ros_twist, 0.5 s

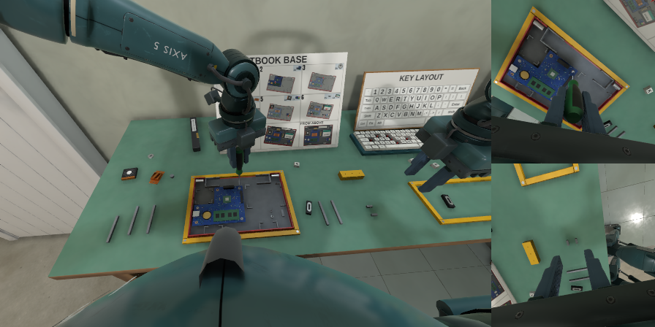R 324 -393 975, 0 0 -100, -100 0 0, 34. L 431 -18 953, 1 0 -100, 41 -91 0, 22. Base. Head -5 48. Camera 107 -7 1298, 67 -6 -74, -9 -100 0

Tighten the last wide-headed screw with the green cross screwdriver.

right_twist: {linear: {x: 0.000, y: 0.000, z: 0.000}, angular: {x: 0.00, y: 0.00, z: 0.00}}
right_gripper: {position: 0.034}
left_twist: {linear: {x: 0.000, y: 0.005, z: 0.000}, angular: {x: 0.00, y: 0.00, z: -2.24}}
left_gripper: {position: 0.000}
cmd_vel: {linear: {x: 0.000, y: 0.000}, angular: {z: 0.000}}
head: {pan: 0.00, tilt: 0.00}
